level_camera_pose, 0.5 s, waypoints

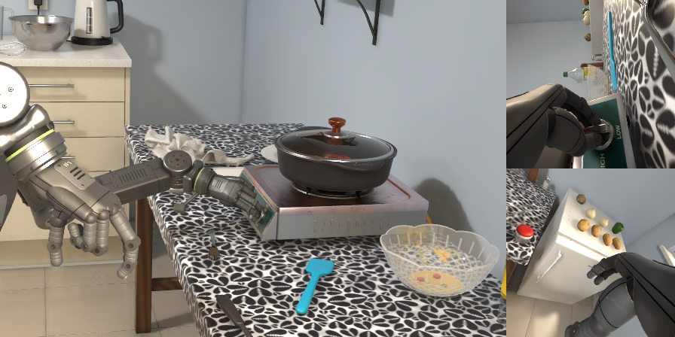R -158 360 812, 0 100 0, 98 0 -18, 66, tips 13 0 104, 20 79 105, 5 79 106, -8 34 55, -18 33 50. L 34 620 1717, 80 57 21, -46 35 82, 7, tips 10 -30 104, 19 -47 104, 5 -53 103, -8 -34 53, -18 -33 48. Base. Camera 682, 1 29 96, 100 -5 0
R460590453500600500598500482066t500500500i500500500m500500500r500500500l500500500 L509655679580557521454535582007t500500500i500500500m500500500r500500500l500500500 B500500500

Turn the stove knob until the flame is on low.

L509655679582555513445574539000t507479492i499505498m499508497r500499498l500499498
